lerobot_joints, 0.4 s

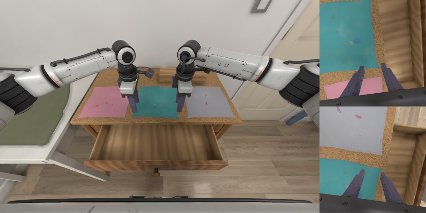R joints 85 23 -88 82 -94 90 -30, 513 -95 873, 0 0 -100, -100 2 0, 49. L joints 81 26 -82 85 81 -94 -33, 511 119 874, 1 2 -100, -100 2 -1, 51. Torso joints 335. Base. Head 0 50. Camera 146 0 1299, 64 0 -77, 0 -100 0
{"right_j1.pos": 85.2, "right_j2.pos": 22.7, "right_j3.pos": -87.9, "right_j4.pos": 81.8, "right_j5.pos": -94.3, "right_j6.pos": 89.6, "right_j7.pos": -29.5, "right_grip.pos": 39, "left_j1.pos": 80.9, "left_j2.pos": 25.9, "left_j3.pos": -81.7, "left_j4.pos": 84.8, "left_j5.pos": 80.7, "left_j6.pos": -94.2, "left_j7.pos": -33.5, "left_grip.pos": 40, "t1.pos": 334.8, "forward.pos": 0.0, "left.pos": 0.0, "turn_left.pos": 0.0, "pan.pos": 0.0, "tilt.pos": 50.1}

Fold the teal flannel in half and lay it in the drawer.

{"right_j1.pos": 85.3, "right_j2.pos": 22.9, "right_j3.pos": -87.9, "right_j4.pos": 82.4, "right_j5.pos": -94.3, "right_j6.pos": 89.7, "right_j7.pos": -29.2, "right_grip.pos": 39, "left_j1.pos": 81.0, "left_j2.pos": 26.1, "left_j3.pos": -81.6, "left_j4.pos": 85.3, "left_j5.pos": 80.8, "left_j6.pos": -94.3, "left_j7.pos": -33.1, "left_grip.pos": 40, "t1.pos": 334.7, "forward.pos": 86.9, "left.pos": -0.1, "turn_left.pos": -0.1, "pan.pos": 0.1, "tilt.pos": 50.0}
